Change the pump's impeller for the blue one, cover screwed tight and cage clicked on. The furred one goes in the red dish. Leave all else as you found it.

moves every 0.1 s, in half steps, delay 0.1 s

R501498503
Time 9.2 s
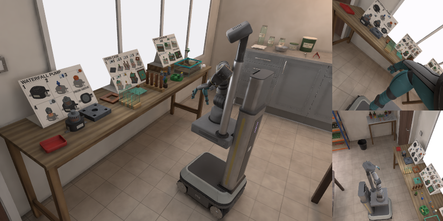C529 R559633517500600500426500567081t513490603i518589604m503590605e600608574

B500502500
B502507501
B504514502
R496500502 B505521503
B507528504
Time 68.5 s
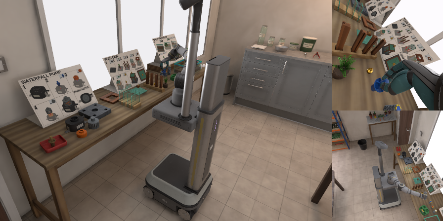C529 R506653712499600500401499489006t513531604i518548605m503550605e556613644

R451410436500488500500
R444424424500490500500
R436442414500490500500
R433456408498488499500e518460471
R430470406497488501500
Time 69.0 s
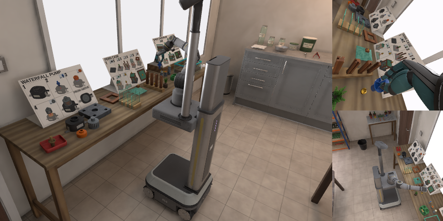C529 R495637698500600501402500481006t513531604i518548605m503550605e559603639

R428480405497488501500
R426490403499488502500
R427496402500488500500
R427500402500488500500
R426498401499488502500e490480489
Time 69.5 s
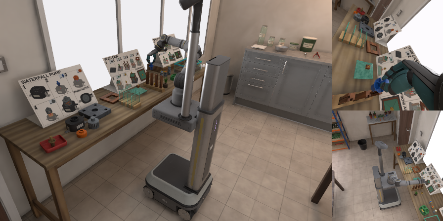C529 R479634676500600501404500472006t513531604i518548605m503550605e560595633

R427498402499488502500e485484493
R427500402499488502500e480484494
R429502403500488500500e473482495
R432508409500488500500
R448516429500488500500
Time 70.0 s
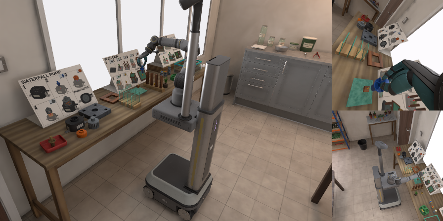C529 R463634654500600500407500464006t513531604i518548605m503550605e556591631

R465526454499490502500
R483522478t500510497m500494498
hold
hold
hold
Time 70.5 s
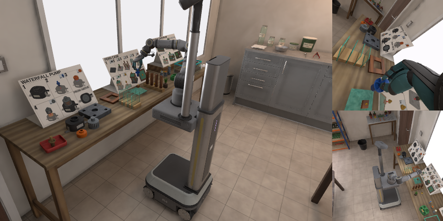C529 R457638646499600500409499459006t513530604i518548604m503549605e553590632

hold
hold
hold
R501498503
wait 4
B500505500
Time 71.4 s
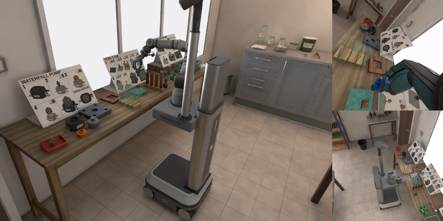C529 R457638646499600500409499459006t513530604i518548604m503549605e553590632

B499513500
B499524500
B498533500
B498542500
B497550500
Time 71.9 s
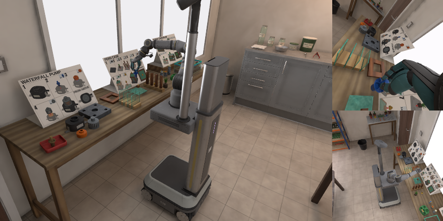C529 R452638639499600500409499459006t513530604i518548604m503549605e548590624

B497557500
B497563500
B497568499
B497571499
B496572500
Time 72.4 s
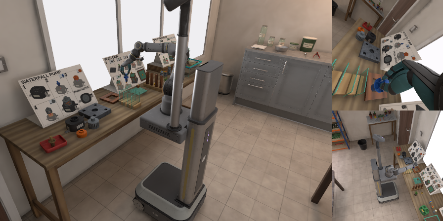C529 R437638613499600500409499459006t513530604i518548604m503549605e533590598

B496572500
B496571500
B497569500
B497564500
Rt499511496i499494498m501494497 B497559499
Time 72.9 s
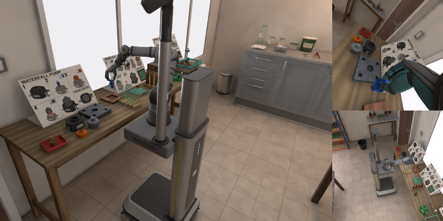C529 R419638581499600500409499459006t513530604i518548604m503549605e515590567

B497552499
B498544500
B498535500
B498526500
B499516500
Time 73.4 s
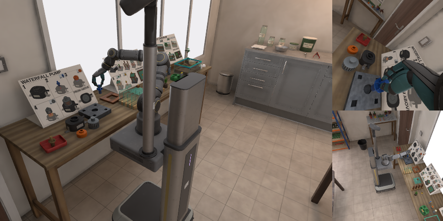C529 R406638559499600500409499459006t512530604i518548605m503549605e502590545

hold
hold
hold
hold
R497500498
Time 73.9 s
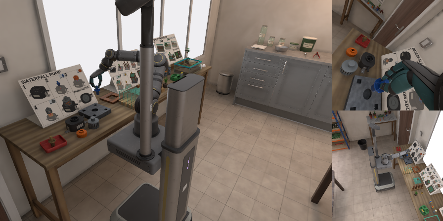C529 R404638556499600500409499459006t512530604i518548605m503549605e500590541

R492500490500496500500
R483500478501492498500
R465508454501488498500
R450520433500488500500
R440534419498488499500
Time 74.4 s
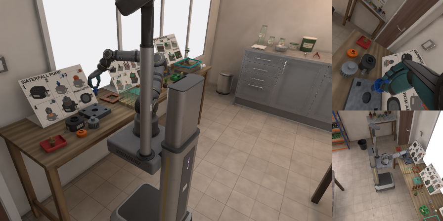C529 R401638552500600501411500455006t512530604i518548605m503549605e497590541

R438542415500488500500
R436548414500488500500
R436552414499488502500
R438558415499488502500
R442560420500488500500
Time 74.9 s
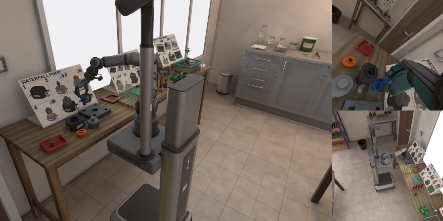C529 R387648534500600500415500447006t512530604i518548605m503549605e485590543

R452558434500488500500
R466548450500488500500
R480532471
hold
hold
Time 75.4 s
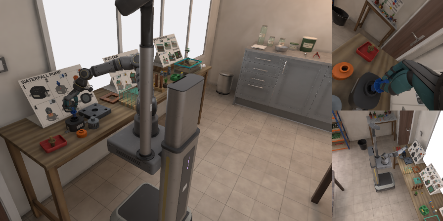C529 R377660520501600500420501440006t512530604i518548605m503549605e471593543

hold
R503508502500500507500
R505518503499500513500
R505526503t501511496i499495498
R503524502
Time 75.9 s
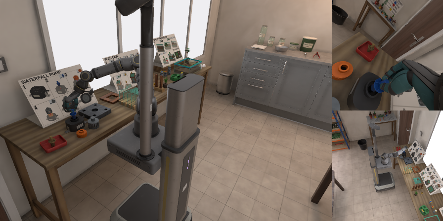C529 R377662520496600500420496440006t512530604i518548605m503549605e473594544

R502522501
R500518500
hold
R500504500
hold
